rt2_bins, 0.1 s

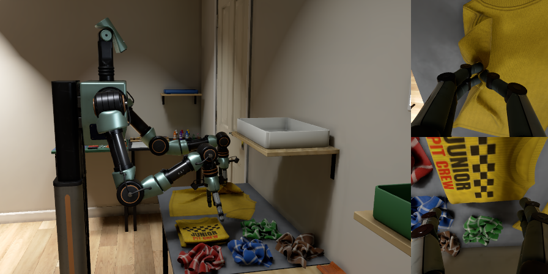R 466 -268 875, 17 1 -99, -1 100 1, 126, tips 0 -75 146, 12 74 147, -12 74 147. L 613 177 840, 8 10 -99, -7 -99 -11, 0, tips 0 8 145, 12 -3 146, -12 -3 146. Base. Camera 141 -1585 1413, 20 96 -18, 98 -21 1

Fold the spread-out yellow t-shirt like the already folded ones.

0 128 128 128 128 128 128 0 128 128 128 128 128 128 128 128 128 128 125 126 129 129 125 255 128 128 128 128 128 128 128 128 128 128 128 128
